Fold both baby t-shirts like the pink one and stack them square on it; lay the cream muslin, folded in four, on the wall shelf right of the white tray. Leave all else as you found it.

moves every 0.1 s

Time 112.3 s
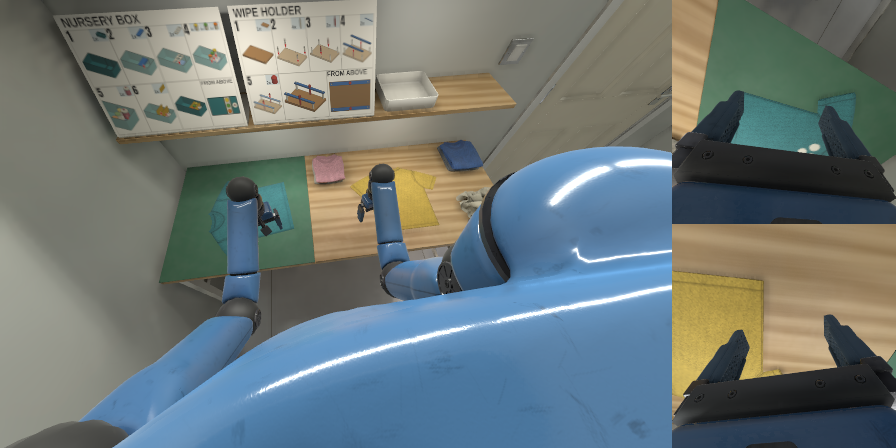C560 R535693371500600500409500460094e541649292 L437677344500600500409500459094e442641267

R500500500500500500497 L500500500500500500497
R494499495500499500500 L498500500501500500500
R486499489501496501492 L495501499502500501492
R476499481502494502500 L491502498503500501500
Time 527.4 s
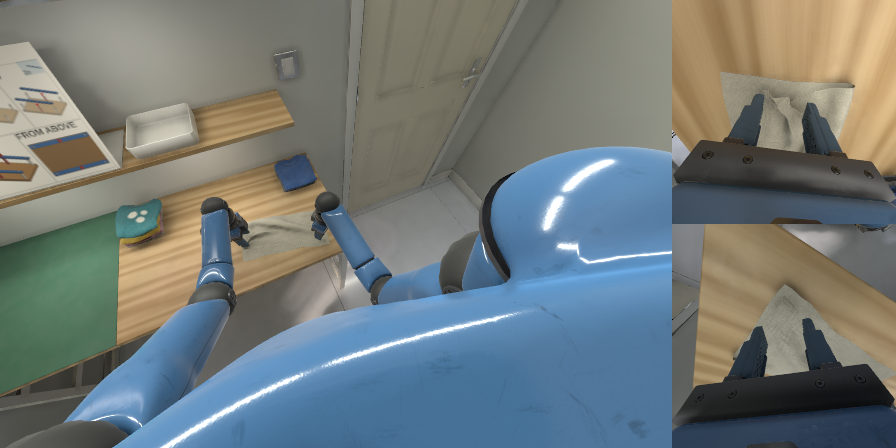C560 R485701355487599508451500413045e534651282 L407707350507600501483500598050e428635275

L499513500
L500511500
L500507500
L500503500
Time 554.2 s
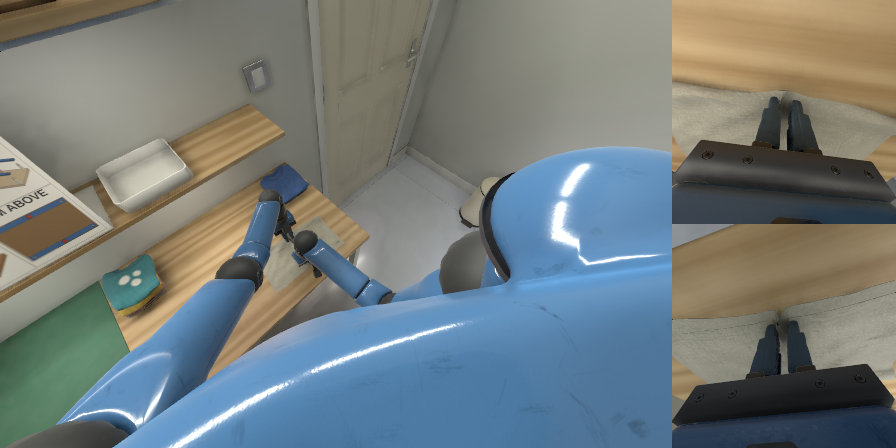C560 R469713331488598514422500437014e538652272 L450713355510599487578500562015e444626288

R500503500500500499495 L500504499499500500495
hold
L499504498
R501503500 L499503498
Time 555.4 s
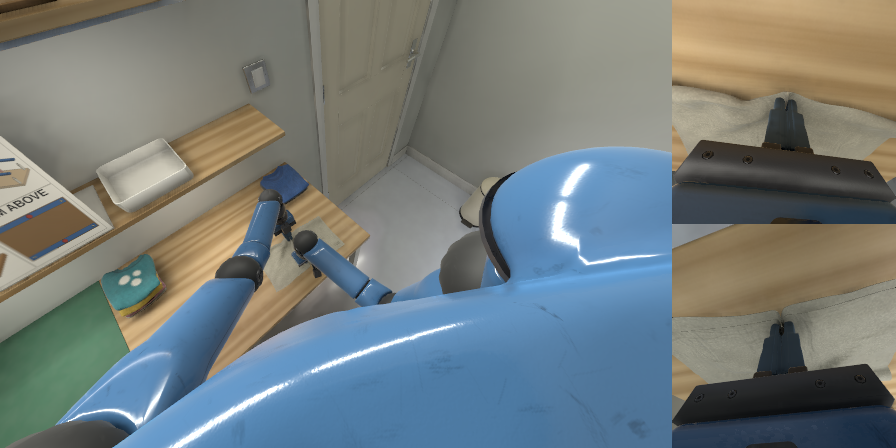C560 R469713331489598514422500437003e538652272 L450713355510599486578501562002e444626288

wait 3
L500502499
hold
L501503499
hold
hold
R501498500 L500497499500499499500
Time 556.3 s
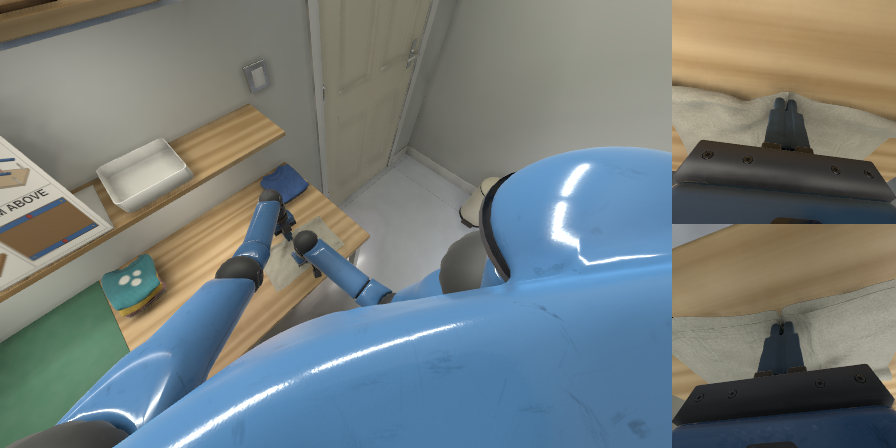C560 R469713331489598514422500437003e538652272 L450713355510599487578501562002e444626288

R501492499 L500491499
R500484500500499500500 L500483500
R500478500 L500477499500499500500
R500476499500499499500 L500476499
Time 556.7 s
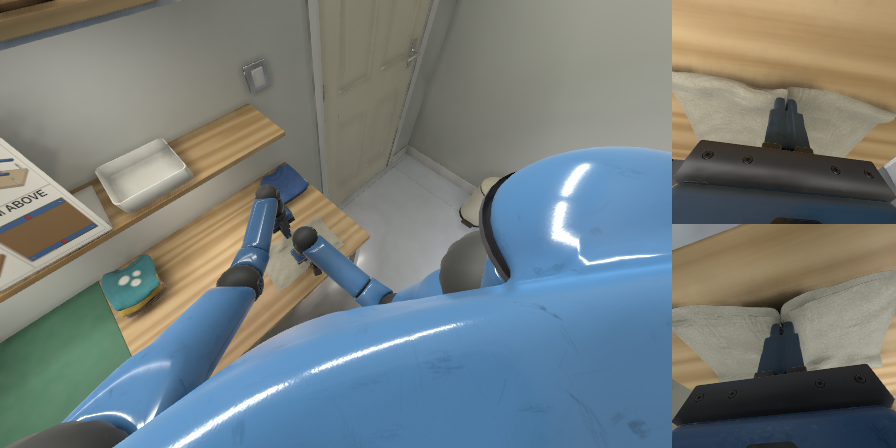C560 R470705331489598514423500437003e538652272 L450705354511599487577500564002e444630284

R500476499499498499500 L500476499500498499500
R500476500500498499500 L500476500
R500477501500498499500 L500477500500498499500
R500476501501497499500 L499476500500497499500
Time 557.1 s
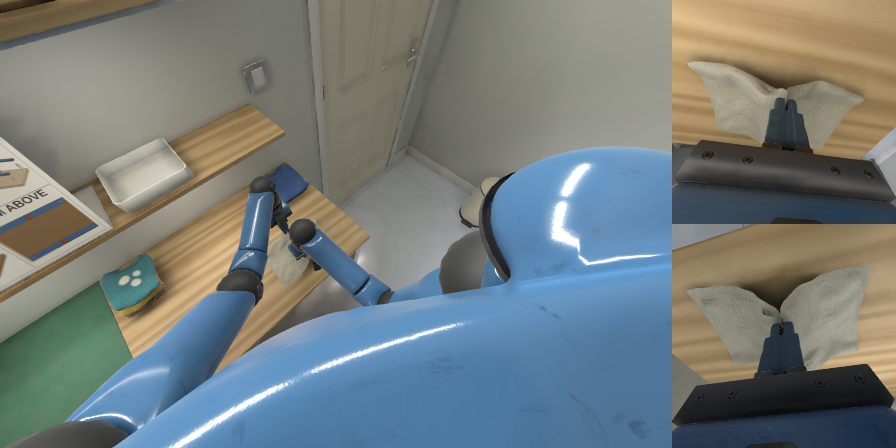C560 R470694331490599513425501434003e537652273 L450694354513598488575498566002e444632281

R500475501501496499500 L499475499501496499500
R501475502501495499500 L498475499501495499500
R501476503501495498500 L497476498501495498500
R501478503502496498500 L497478499501495498500
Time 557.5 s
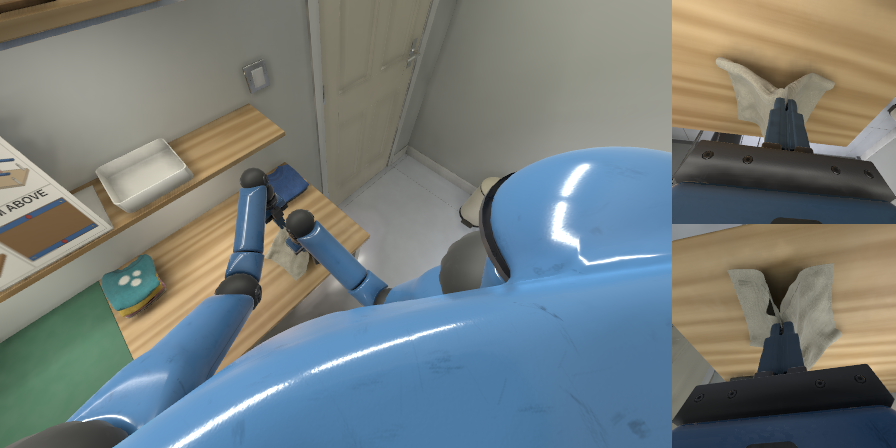C560 R470683332490598515430504429003e534652275 L448683353516598491570495571002e443633280

R501479503502495498500 L497479499502495498500
R502481504503492498500 L496480498503493498500
R502482505505490498500 L496482497504490497500
R501483505505490497500 L496483496504489496500
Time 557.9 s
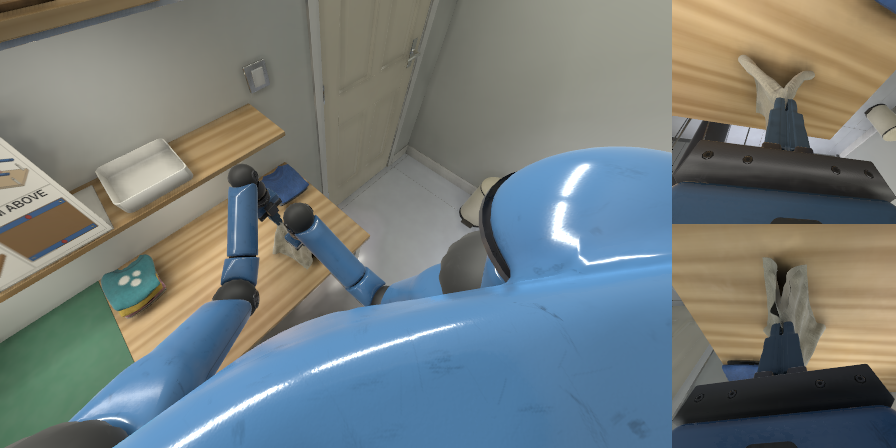C560 R471676333491598518438509422003e533651276 L447676353520598497562490578002e441635276

R501483506505489497500 L495484497504489497500
R502484507505489497500 L495485497504490497500
R502485507505489498500 L495485496504490496500
R501485507505489498500 L495485496504489496500
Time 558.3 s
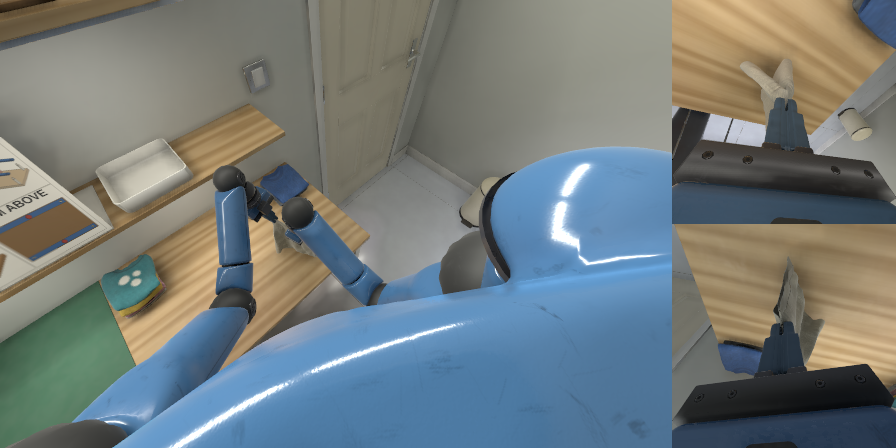C560 R472668337491596525455518413003e531651278 L445668351525596508545481587002e439638272

R501485507505490497500 L496485496504489497500
R501485507505490498500 L497485496505489497500
R501485507506489499500 L497486497505490498500
R501486508506489499500 L497486497505490499500
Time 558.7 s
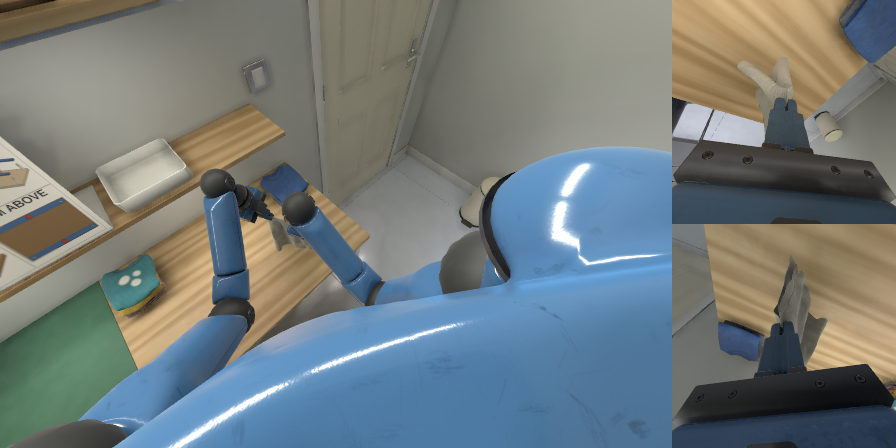C560 R472661340489594531470527409003e529650279 L443661350526594520530473591002e438641268

R501486508506489499500 L498486497505490499500
R501487508506489500500 L498487497506490499500
R500487508506490500500 L498487497506489499500
R500487508506490500500 L498487497506489499500
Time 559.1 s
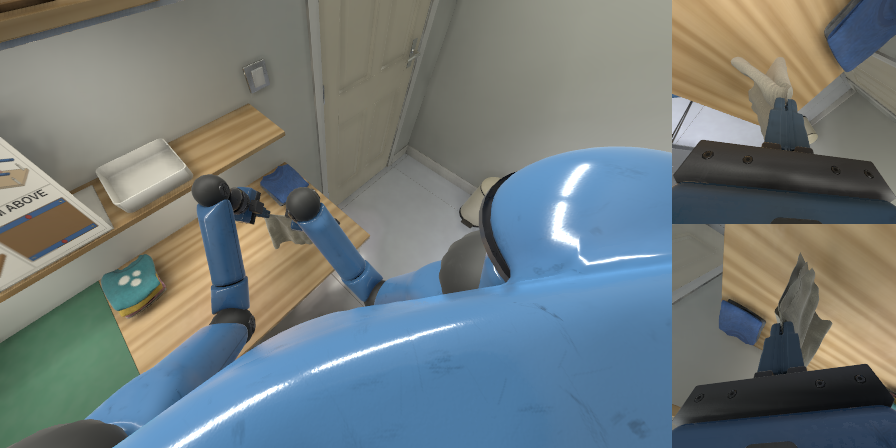C560 R472655344484591538485535408003e529650280 L442655348523592532514464592002e439643263

R500486509506489500500 L498487497506490499500
R499487509506489500500 L498487497506490499500
R499487509506490500500 L498487497506490499500
R499486509506490500500 L499487498506490499500
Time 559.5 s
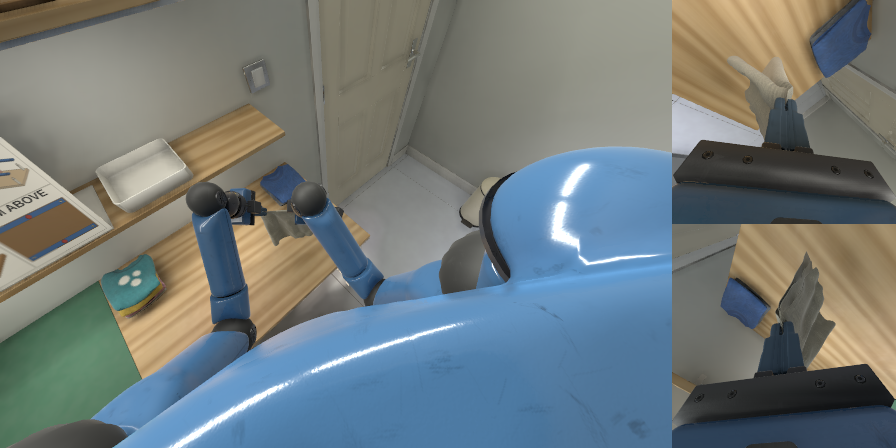C560 R472650348478588543500544410003e529650281 L441649347519588544499455589002e439645258

R499486509506489499500 L499486498505489500500
R499486509506489499500 L499486499505489500500
R498486509506490500500 L499486499506490499500
R497486510506490501500 L500485499507490500500
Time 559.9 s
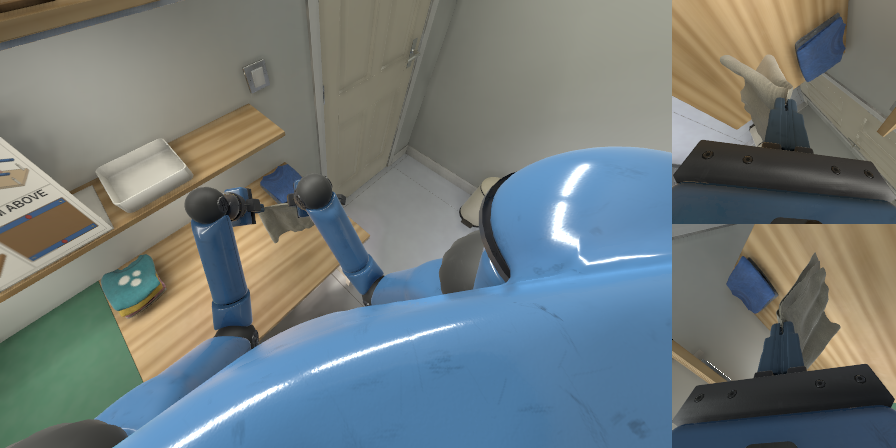C560 R471643352471584546515552416003e528650283 L441643346511583554485448584002e441647255

R497485510507490502500 L500485500507490501500
R497484510507490502500 L500485500506490502500
R496484510507490503500 L499484501507490503500
R495484510507490503500 L499484501507490503500
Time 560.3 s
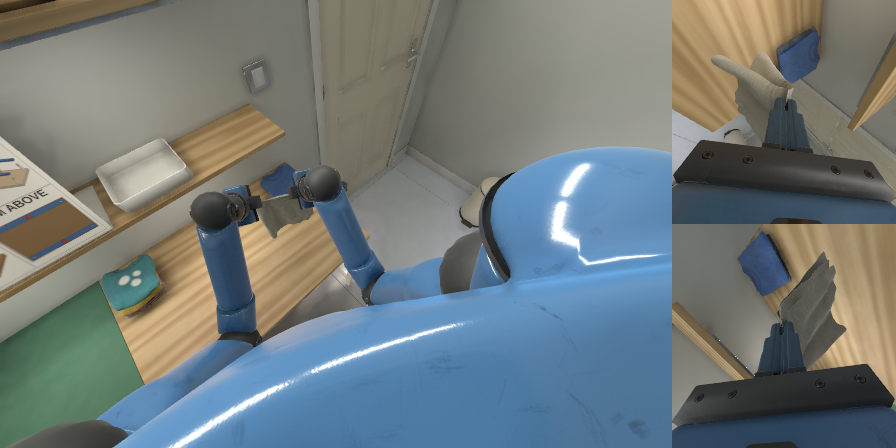C560 R470637356462578549524560424003e528649286 L441637347501578562476440576002e443647254

R495484510507491503500 L499484501507491503500
R495484511507491504500 L498484502507491503500
R494483512507490504500 L498483502507490504500
R493482511507490503500 L498483503507490504500
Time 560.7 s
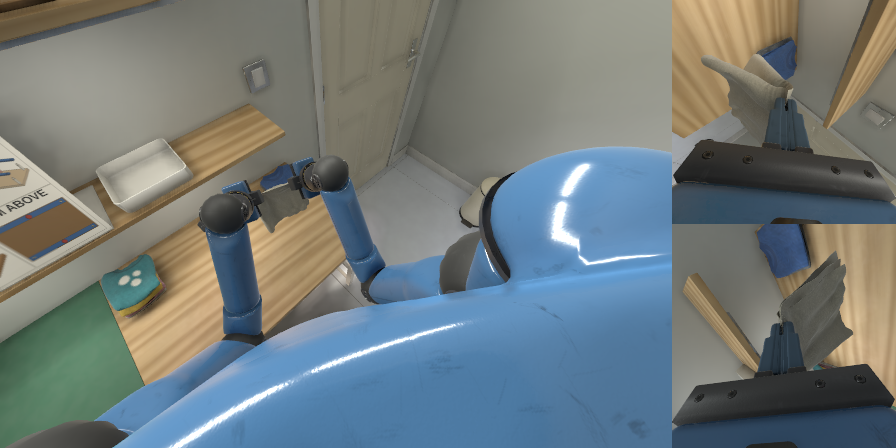C560 R467630361450571550531569435003e528648289 L440630347487571569468431565002e446647253

R493483511507491503500 L498482503507490503500
R493483512507491503500 L498482503507490503500
R493483512506491503500 L498483503507491503500
R494486509505493503500 L498486502505493502500
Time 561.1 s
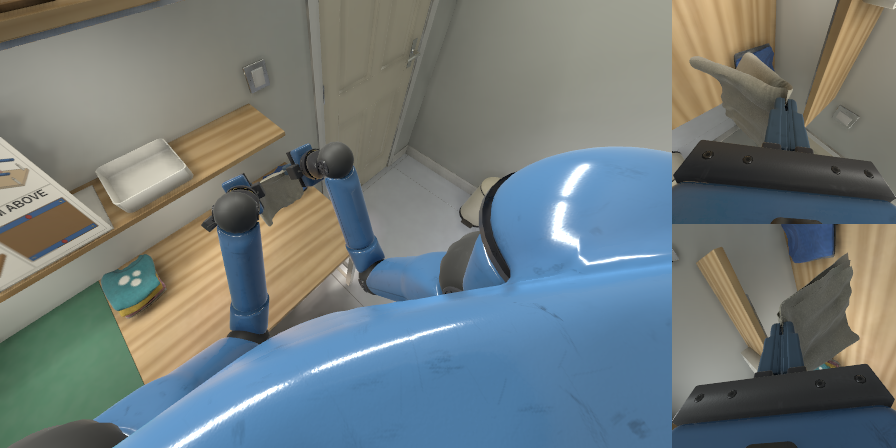C560 R464622367439562549537577448003e526647294 L439621349473562574463422551002e448647255

R496490506504495502500 L499491501503495502500
R498495503502497501500 L499496500
hold
hold
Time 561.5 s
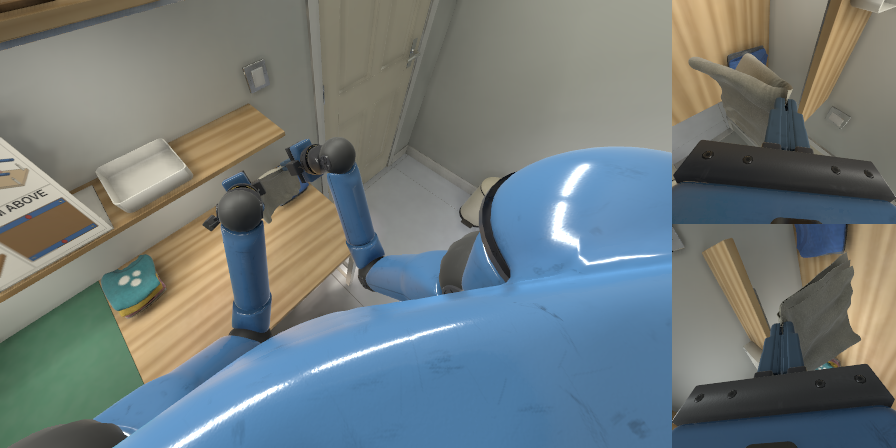C560 R463620368436560548538579451003e526646296 L438620349469560574462421548002e449646256

hold
L500499500
hold
hold
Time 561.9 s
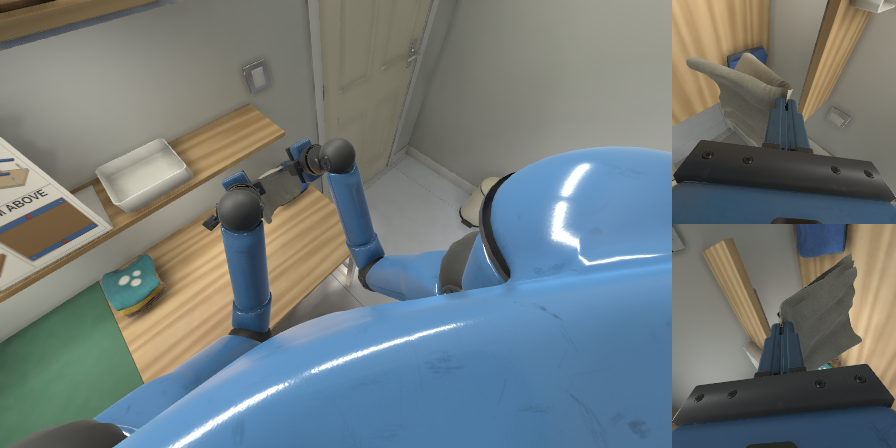C560 R463620368436560548538579451003e526646296 L438619349469560574462421548002e449646256

hold
hold
hold
hold
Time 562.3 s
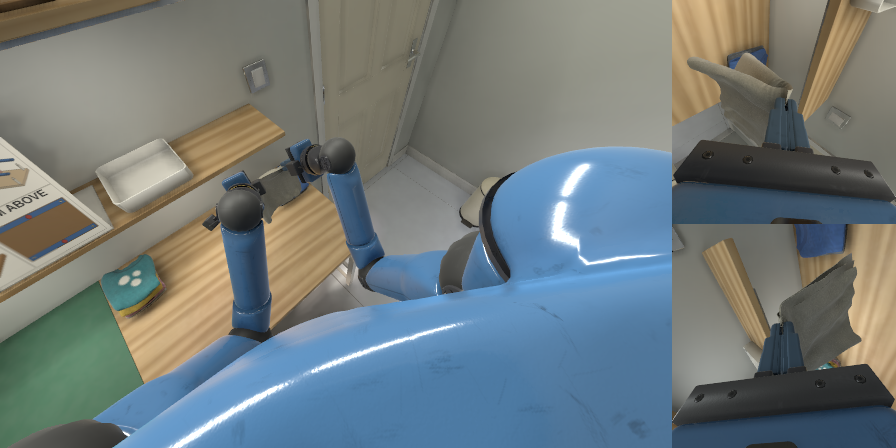C560 R463620368437560548538579451003e526646296 L438619349469560574462421548002e449646256

hold
B501499503
B504495514
B509489531
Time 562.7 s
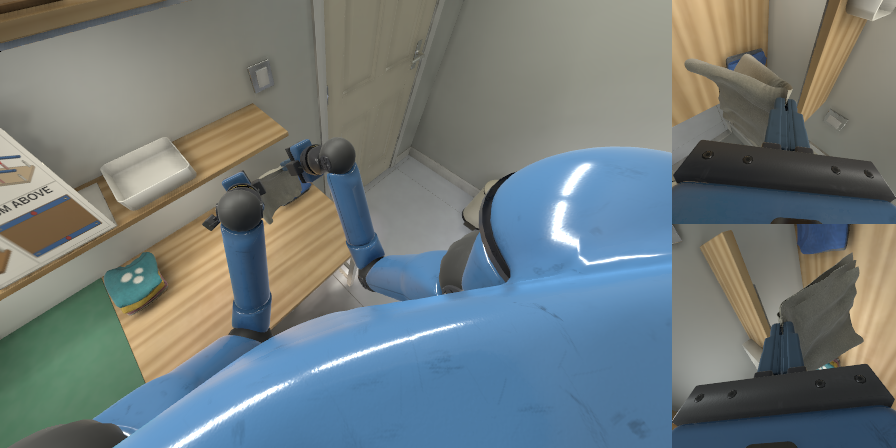C560 R463620368436560548538579451003e526646297 L438619349469560574462421548002e449646257

B513484546
R501501503 B515481554
B514482551
B511486540
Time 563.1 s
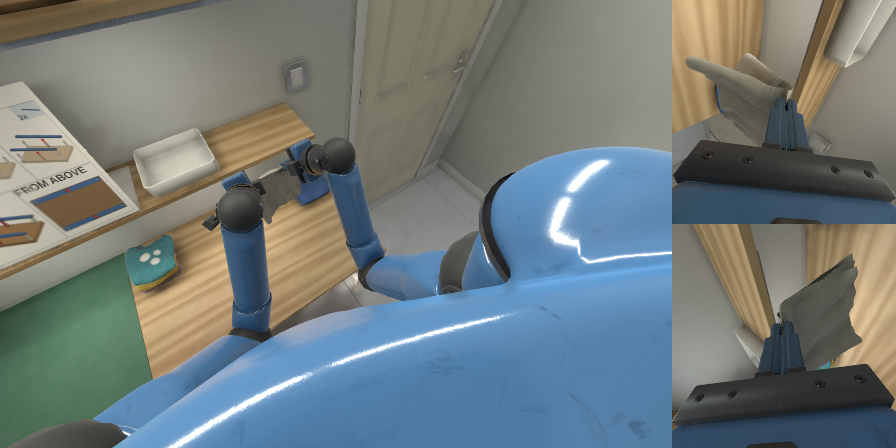C560 R463620368436560548538579451003e526646295 L438620349470560574462421549002e449646255

B506493523
hold
hold
hold
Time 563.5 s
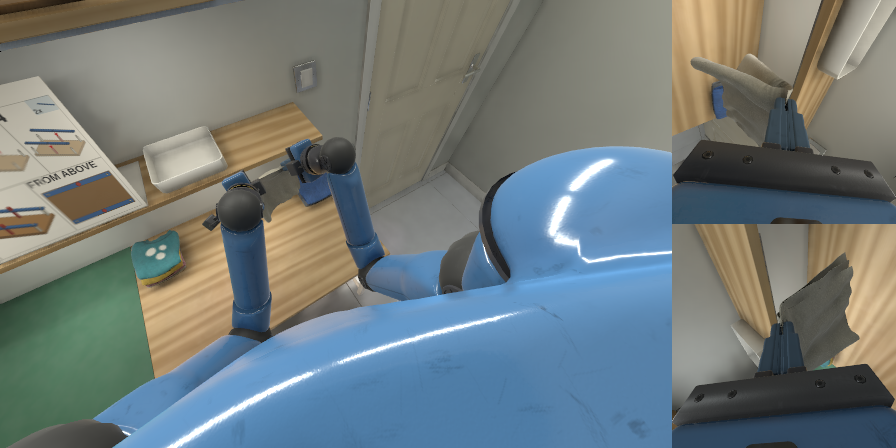C560 R463620368437560548538579451003e527646297 L439619349470560574462421548002e450646257

hold
hold
hold
hold
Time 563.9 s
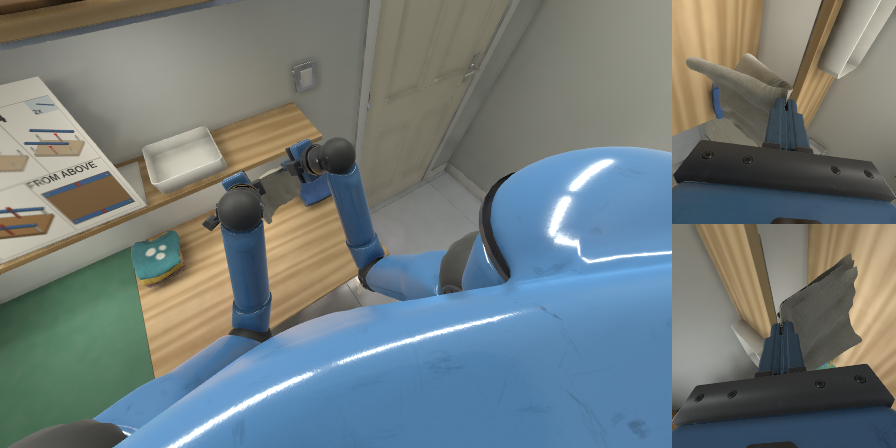C560 R463620368436560548538579451003e526646296 L438620349469560574462421549002e449646256

hold
hold
hold
hold
